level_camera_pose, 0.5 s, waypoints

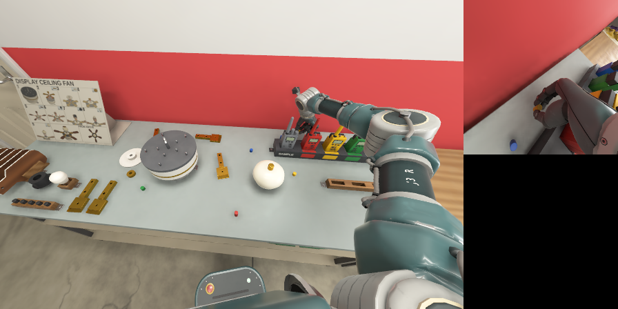R 342 533 599, -23 97 8, 94 20 27, 5, tips 15 36 124, 24 56 126, 6 56 125, -10 42 56, -22 42 51. Base. Head -9 50. Camera 1383, 0 77 64, 100 0 0
R586633400477597508594520527005t500500500i500500500m500500500r500500500l500500500 B500500500 E500500

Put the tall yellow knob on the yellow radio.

R588598397483599502585514550000t501512496i498492497m499494497r500501500l501499501 B500499500
